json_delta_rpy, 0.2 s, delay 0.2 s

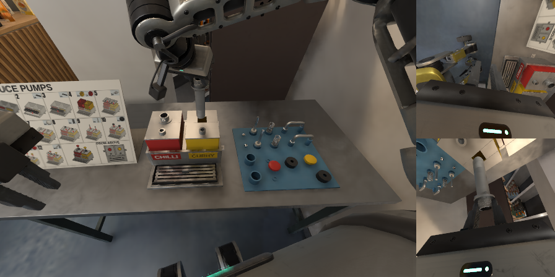R 495 -114 1064, 52 -41 -75, 62 79 0, 27. L 280 199 1031, 0 0 -100, 92 -38 0, 22. Base. Head -17 49. Camera 115 -23 1267, 63 -19 -75, -29 -96 0

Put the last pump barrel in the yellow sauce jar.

{"right": {"position": {"x": 0.6, "y": -0.2, "z": -8.1}, "grip": 0.15}}
